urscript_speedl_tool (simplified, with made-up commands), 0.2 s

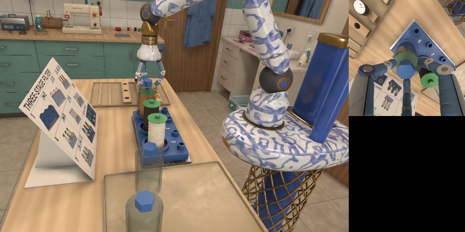R -76 348 895, 0 100 0, 45 0 -89, 52, tips 0 -34 147, 30 17 147, -29 17 146. Base. Camera 552, 4 49 87, 100 -9 0

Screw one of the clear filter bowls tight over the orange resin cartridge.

speedl(in_tool([-0.001, -0.002, 0.001, 0.00, 0.00, -0.04]), a=5)
rq_move(162)
set_thumb([0.000, 0.000, 0.000])
set_index([0.000, 0.000, 0.000])
set_middle([0.000, 0.000, 0.000])
set_base([0.000, 0.000, 0.00])
